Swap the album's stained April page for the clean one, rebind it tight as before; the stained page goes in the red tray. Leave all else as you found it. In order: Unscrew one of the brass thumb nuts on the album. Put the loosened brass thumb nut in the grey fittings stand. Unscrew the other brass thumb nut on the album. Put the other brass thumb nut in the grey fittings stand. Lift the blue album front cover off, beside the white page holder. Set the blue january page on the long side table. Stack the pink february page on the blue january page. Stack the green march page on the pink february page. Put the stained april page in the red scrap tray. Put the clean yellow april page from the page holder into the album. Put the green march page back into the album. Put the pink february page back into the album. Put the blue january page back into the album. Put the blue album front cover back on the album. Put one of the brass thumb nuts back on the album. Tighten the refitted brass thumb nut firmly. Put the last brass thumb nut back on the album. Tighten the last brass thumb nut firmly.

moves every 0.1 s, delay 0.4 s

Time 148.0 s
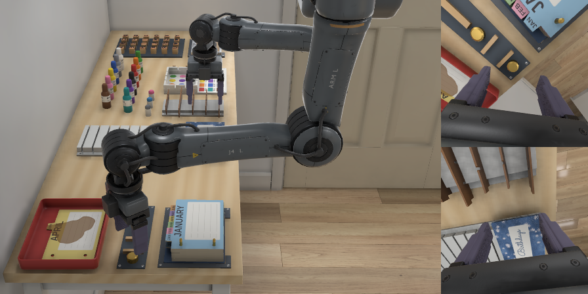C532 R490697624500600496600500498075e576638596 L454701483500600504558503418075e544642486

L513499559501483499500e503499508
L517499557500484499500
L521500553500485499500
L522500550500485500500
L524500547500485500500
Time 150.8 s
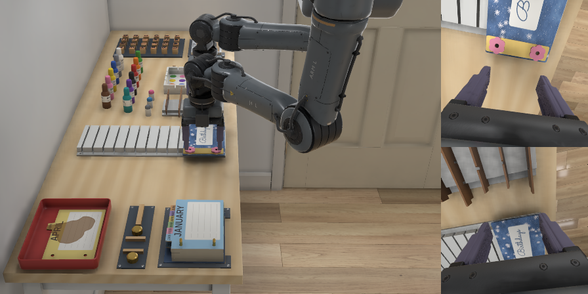C532 R490697623500600496600500498075e576637596 L490701569500600503600500498075e544641496

R501520501 L501521501
R501521501 L500521501
R500520501 L500518501
R499518500500499500500 L500514502
R500516500 L500508501
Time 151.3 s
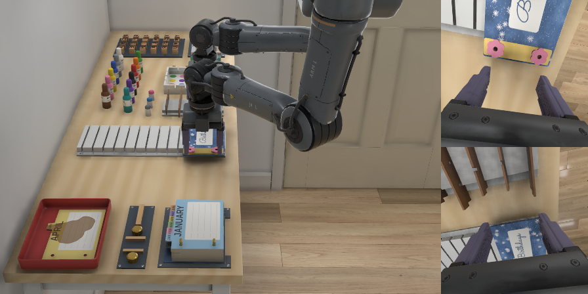C532 R490702624500600496600500498075e575638596 L490706570500600503600500498075e544640497

R500513499
R500507497 L500500501
R500502496 L500500504
R500500496 L500500505500499500500
R500500497 L500500504
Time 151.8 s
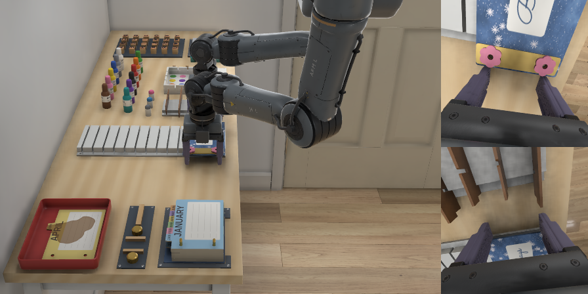C532 R490712624500600496600500499075e574638596 L489713571500600504600500498075e544640500

R500500497 L500499503
hold
hold
R500495497 L500495503
R500490497 L500489503
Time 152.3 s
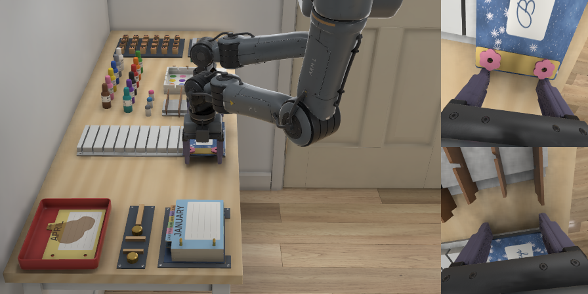C532 R490713623500600497600500499075e574638597 L490713572500600503600500499075e544640501

R500484497 L499482503
R500479495 L499478502
R500479491 L499477497
R500482486 L500480492
R500488478 L500487484
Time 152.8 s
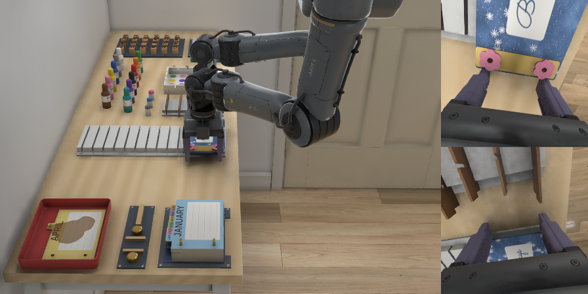C532 R490710623500600497600500499075e575638598 L490710572500600503600500499075e544640500

R499494470 L500493476
R500498462 L500497469
R500499457 L500499464
R500499455 L500499461
R499499453 L500499460
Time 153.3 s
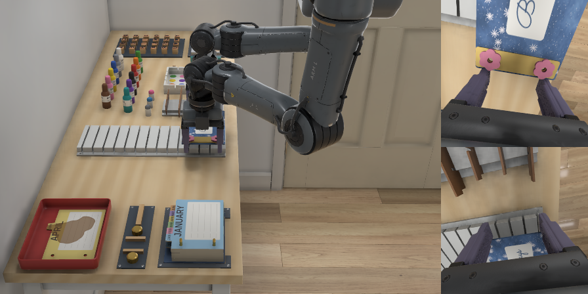C532 R490701616500600497600500499076e578637599 L489701566500600503600500499075e544641495

R499499453 L500499459
R499499453 L499499459
R500499453 L500499459
R500499453 L500499459
R500499453 L500500459
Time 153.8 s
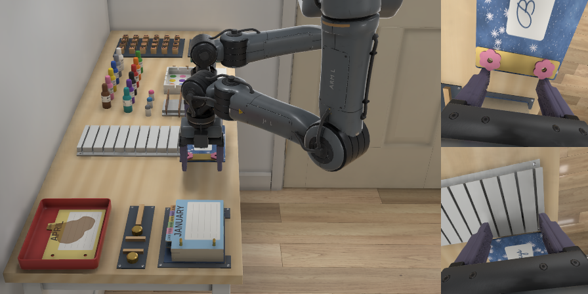C532 R490701594500600497600500499076e579637609 L489701543500600503600500499075e554641482

R499499453 L499500459
R499499453 L499499459
R499499453 L500499459
R500499453 L500500459
R500499453 L500500460
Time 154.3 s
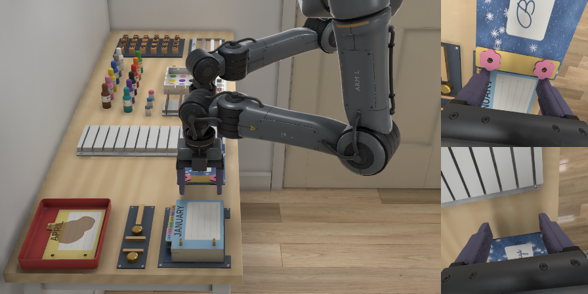C532 R490701570500600497600500499076e570639615 L489701520500600503600500499075e567639476

R500498453 L500500459
R499498454 L500500460
R499498457 L500500463
R500498461 L500500468e498500521
R500499469 L500500475
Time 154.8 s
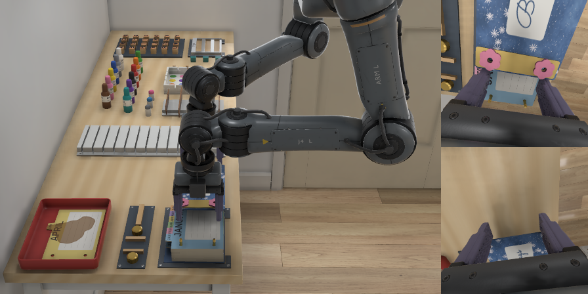C532 R489701547500600498600500499075e557641610 L488701496500600503600500499075e577637482

R500500476 L501502482
R500503485 L500504492
R500505492 L500506499
R500504496 L500505502
hold
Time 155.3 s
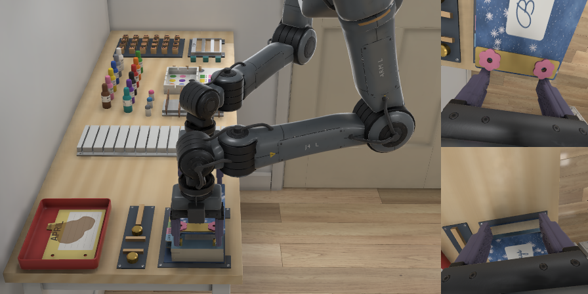C532 R489701528500600497600500499075e547641599 L488701477500600503600500499075e577637492

hold
hold
R500499497 L500501503
R500500497
R500501497499501500500 L499502504501501500500
R500502497 L499502504
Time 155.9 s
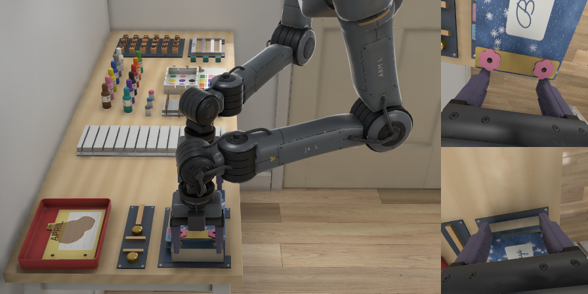C532 R489703526500600497600500499075e546641597 L488703475500600503600500499075e576637492

R500502497 L500503503
R500503497 L500505503
R500504497 L500505503
R500503497 L500505503
R500501496
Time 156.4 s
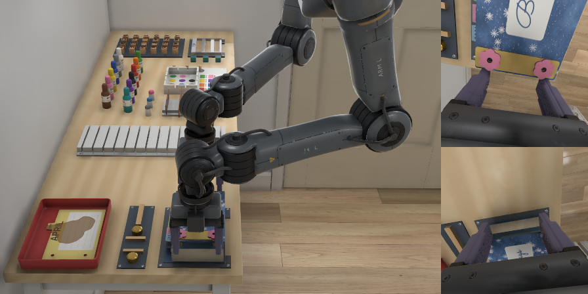C532 R489704526500600497600500499075e547641597 L488704476500600503600500499075e576637492

hold
hold
R500503497 L500504503
R500506497 L500507503
R500506497 L500507503
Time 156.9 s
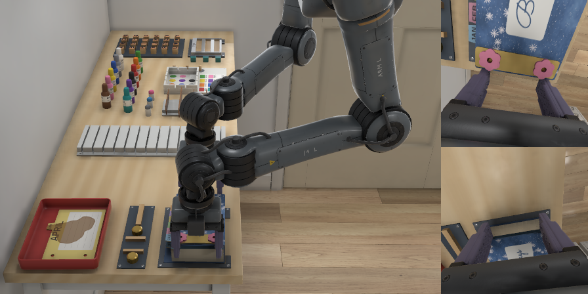C532 R489706526500600497600500499075e547641596 L488706476500600503600500499075e576637492

R500504496 L500506503
R500502496
L500501503
hold
hold
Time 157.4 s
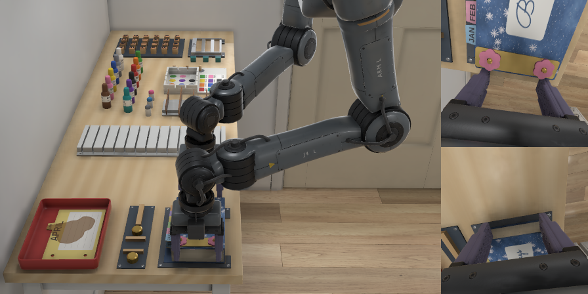C532 R489709526500600497600500499075e547641596 L488709476500600503600500498075e575637492

R500499500 L500500499
R500498503 L500498497
R500492505 L500492496
R500484503 L500485497
R500481502 L500481497
R500483501 L500482498
R500489501 L500490499
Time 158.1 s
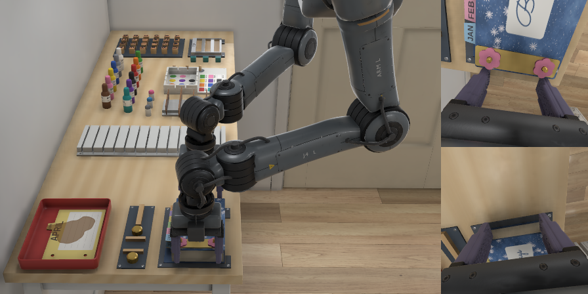C532 R489709527500600496600500499075e548641596 L488709475500600503600500498075e575637493

L500497500
hold
hold
R499497510 L489501502
R498494522501500500500 L476501504499500500500
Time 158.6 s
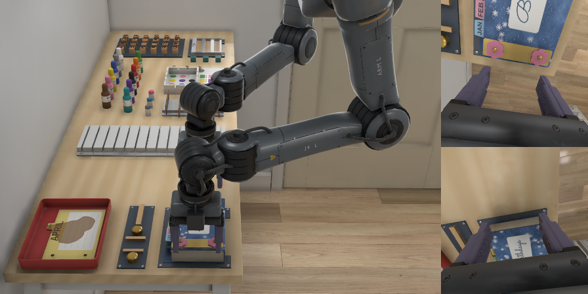C532 R489701528500600496600500498075e548641599 L488701474500600504600500498075e575637494

R497491535 L462501508
R498488542501500500500 L455502509499500500500
R498487547e513500527 L452503510499500500500
R498487547502500500500e513499526 L452503509499500500500
R498487546e515498523 L458503508499500501500
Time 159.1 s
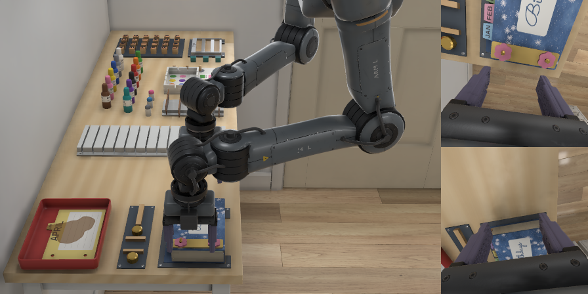C532 R489699533500600497600500498075e549641602 L483701475500600503600500498075e571638492

R498488543 L469504506499500501480
R500491533501500500500 L483507504
R500495521 L493510501500500500461
R499498510 L499512500
R500499503 L500511500
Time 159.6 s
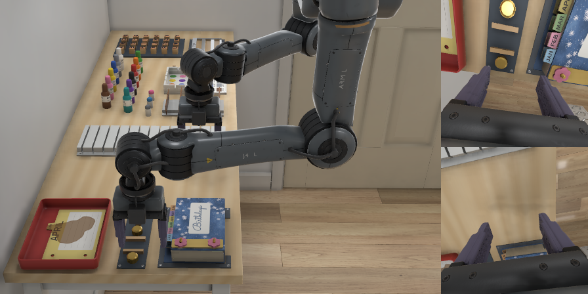C532 R488692558500600499600500499075e558641615 L458703480500600501600500498075e548642485

L500507500
L500502500
L501500500499500500500
hold
hold
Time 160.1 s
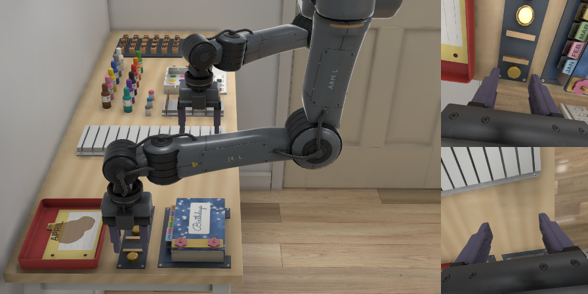C532 R487689568500600499600500499075e562640619 L453708481500600501600500499040e543641485

hold
L499507500
L499513500
L499514500
L500512500
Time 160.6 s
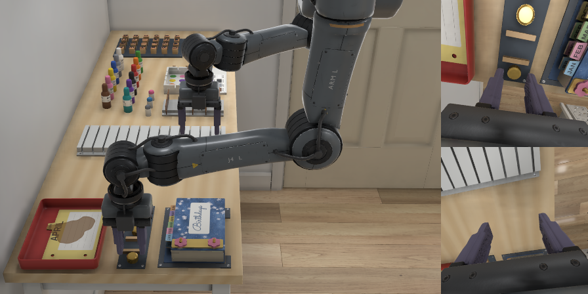C532 R487689568500600500600500499075e562640619 L453709481500600500600500498036e543641484

L500507500
hold
hold
L500500500500500500464
hold
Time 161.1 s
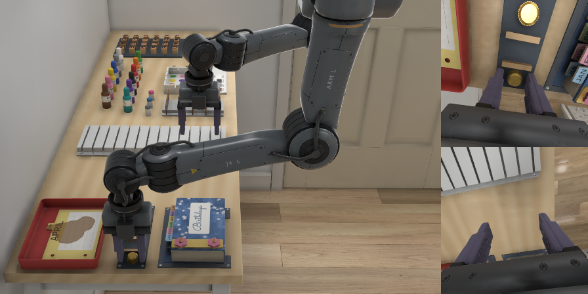C532 R487689568500600500600500499075e562640619 L453715481500600500600500499036e542641484

hold
hold
hold
hold
hold
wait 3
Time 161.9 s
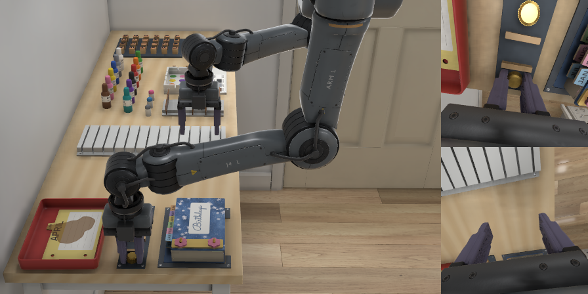C532 R487689568500600500600500499075e562640619 L453715481500600500600500499023e542641484

L500487500
L501474500
L504466499
L510464499
L525475497
L539489496
L547497495
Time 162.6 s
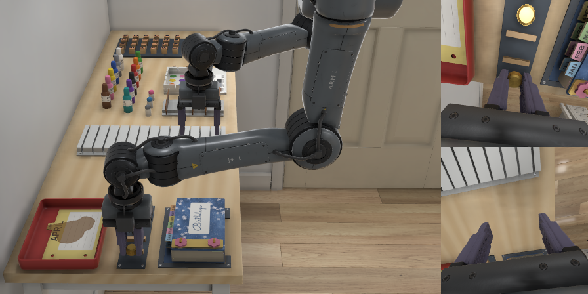C532 R487689568500600500600500499075e562640619 L454708481500600500600500499022e543641484

L545500495
L532504496
R499500500 L519507497
L508505499
L502502500
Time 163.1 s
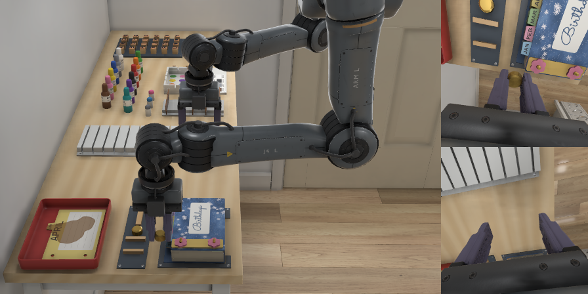C532 R488689568500600499600500499075e562640619 L472698479500600500600500499022e560641484

hold
hold
L500501505
L500501510
L500502512
L500502511
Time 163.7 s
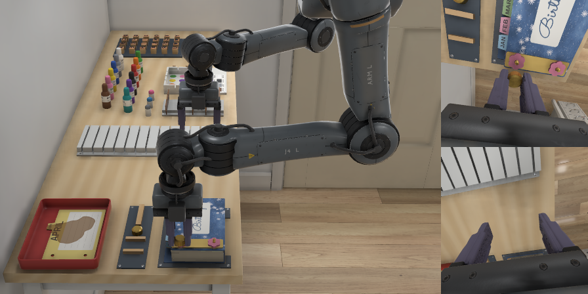C532 R487689568500600500600500499075e562640619 L479700478500600500600500499022e569639485

L500503506501500500500
L500504502
L500505500
L500505500
L500503500
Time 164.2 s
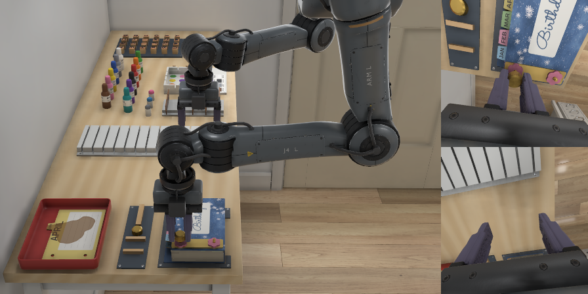C532 R487689568500600500600500499075e562640619 L479701482500600500600500499022e569639484

hold
hold
L500502500500525501500
L499503500500550501500
L499503500500558500500
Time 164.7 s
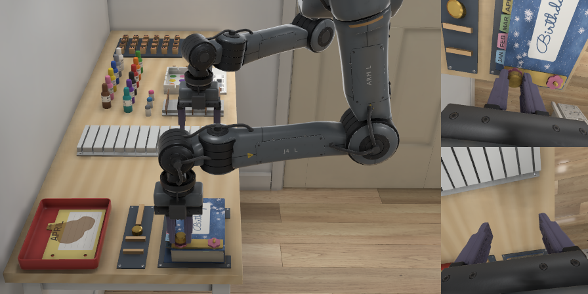C532 R487689568500600500600500499075e562640619 L479703483500600500600500499022e569639485

L499503500500559500500
L499503500500559501500
L499503500500559501500
L499503500500559500500e489502501
L499503500500559500500
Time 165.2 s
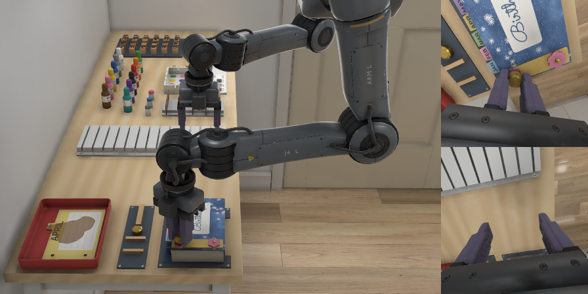C532 R487689568500600500600500499075e562640619 L479703483500600500575500434022e569639486

L499503500500559501500
L499503500500559501500
L499503500500559500500
L499503500500559500500
L499503500500559501500e492502495
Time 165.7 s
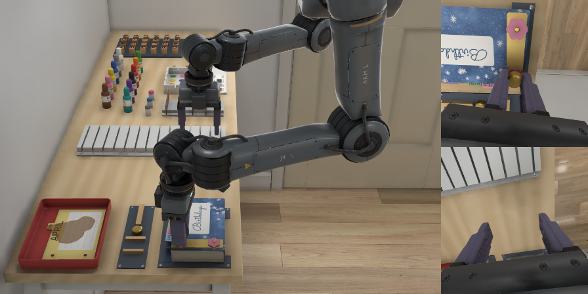C532 R487689568500600500600500499075e562640619 L479703483500600500473500404022e565640488

L499503500500559501500e498501494
L499503500500559500500e500500493
L499503500500559500500e501499492
L499503500500560501500e501500493
L499502500500560501500e501501494
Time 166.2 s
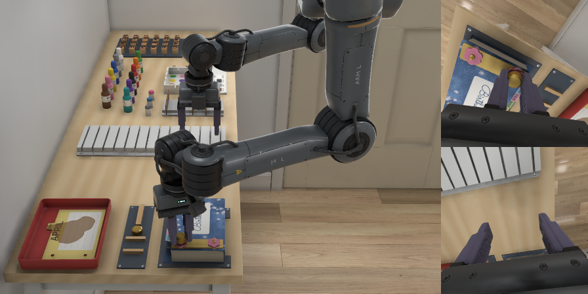C532 R487689568500600499600500499075e562640619 L479703483500600500402500483022e559641489

L499502500500559500500e501500494
L499503500500559500500e501499493
L499503500501559501500e501500494
L499503500501555501500e500500495
L499502500500535500500
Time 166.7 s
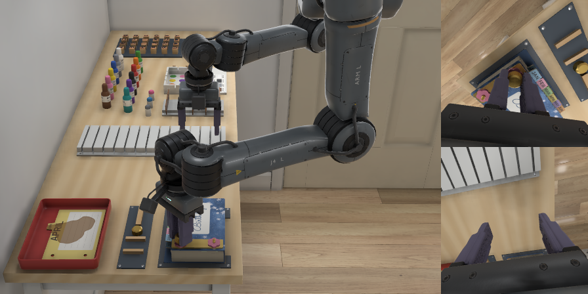C532 R487689568500600499600500499075e562641619 L479703483500600500442500581022e559641489

L499502500500512500500
hold
hold
L499503500500500500510
L499503500500500500509
